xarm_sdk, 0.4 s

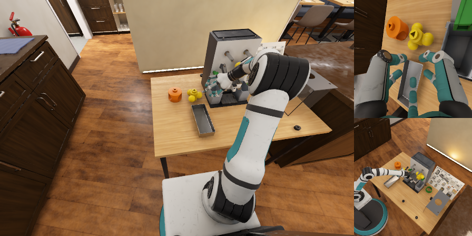R 654 -139 165, 30 55 -78, -63 -50 -59, 54, tips 0 -35 146, 33 -11 146, 20 28 147, -20 29 146, -34 -11 146. Base. Head -9 52. Camera 17 174 724, 61 -9 -78, -15 -99 0
arm.set_servo_cartesian([654.3, -138.6, 164.7, -142.8, 11.0, -42.9])
arm.set_gripper_position(291)
arm.move_thumb(0.0, -35.1, 146.3)
arm.move_index(33.0, -11.0, 146.3)
arm.move_middle(20.5, 28.5, 146.6)
arm.move_ring(-20.4, 28.6, 146.5)
arm.move_little(-33.8, -10.8, 146.4)
base.move(0.0, 0.0, 0.0)
head.move(-8.6, 51.5)

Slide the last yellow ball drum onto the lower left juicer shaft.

arm.set_servo_cartesian([695.0, -96.6, 146.2, -159.5, 4.1, -24.9])
arm.move_thumb(0.0, -35.0, 146.2)
arm.move_index(32.9, -11.0, 146.3)
arm.move_middle(20.3, 28.5, 146.7)
arm.move_ring(-20.3, 28.5, 146.5)
arm.move_little(-33.8, -11.0, 146.3)
